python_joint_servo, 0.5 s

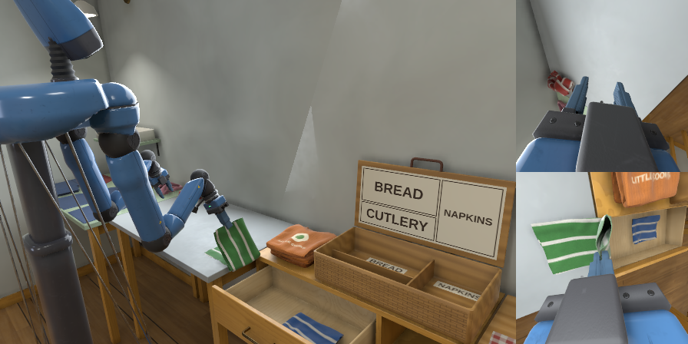R joints -22 8 111 -28 -111 7, 487 -156 944, 24 -37 -90, 0 -93 38, 3. L joints 18 7 120 -1 -102 -108, 507 357 981, 39 15 -91, -92 3 -39, 49. Torso joints 714. Base. Camera -356 -1269 1547, 66 71 -27, 72 -69 -7
right.servo_j([-0.381, 0.135, 1.941, -0.480, -1.940, 0.125])
right.gripper.move(0.003)
left.servo_j([0.309, 0.121, 2.096, -0.022, -1.782, -1.888])
left.gripper.move(0.049)
torso.move(0.714)
base.move(0.000, 0.000, 0.000)

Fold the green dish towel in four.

right.servo_j([-0.586, 0.236, 1.644, -0.703, -1.951, 0.261])
right.gripper.move(0.000)
